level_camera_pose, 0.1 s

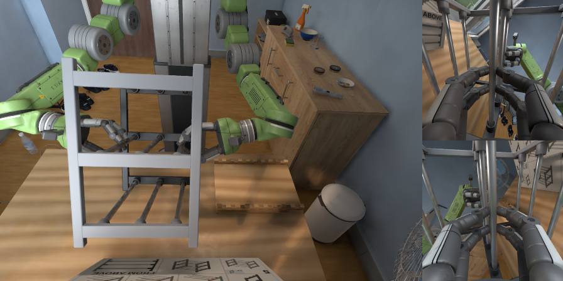R -202 413 390, 97 21 -13, -25 79 -56, 6, tips 18 -10 146, 18 12 146, -18 12 147, -18 -10 146. L -44 414 394, -96 22 -16, -27 -79 55, 6, tips 18 11 145, 18 -11 146, -18 -12 146, -18 11 146. Base. Camera 666, 4 70 71, 100 -6 0
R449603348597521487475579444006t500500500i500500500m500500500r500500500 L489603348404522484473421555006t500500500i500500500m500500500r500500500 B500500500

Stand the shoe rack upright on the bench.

R449605348597523490475587458000t500525485i500464478m500463477r500535478 L489605348404523487474413541000t500476486i500537476m500533479r500464477
